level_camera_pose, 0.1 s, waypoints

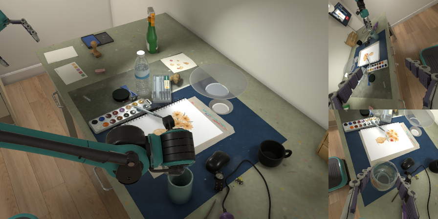R 25 695 533, 0 84 53, 100 1 -1, 66. L -462 558 860, 66 61 -44, -73 38 -57, 116. Camera 868, 0 69 73, 100 0 0
R506674383500584553600501499066 L385639465566561456427538443116

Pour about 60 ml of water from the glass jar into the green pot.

R511675374501591542600500497056 L384639465
